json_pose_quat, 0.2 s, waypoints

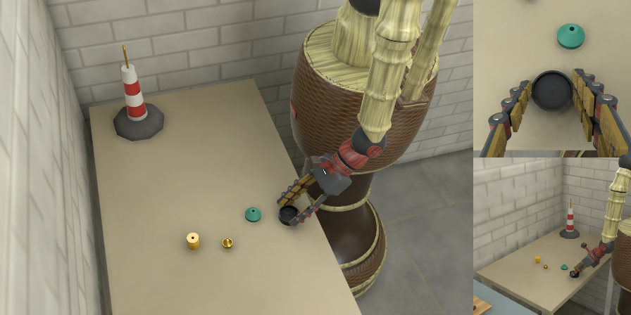R 283 306 32, 62 6 -78, 10 -99 0, 54. Camera 575 983 1086, -13 -64 -76, -98 20 1
{"arm": {"position": [0.283, 0.306, 0.032], "rotation": [0.014, -0.943, -0.048, -0.329], "gripper": 0.054}}

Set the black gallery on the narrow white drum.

{"arm": {"position": [0.285, 0.304, 0.051], "rotation": [0.013, -0.943, -0.046, -0.329], "gripper": 0.045}}
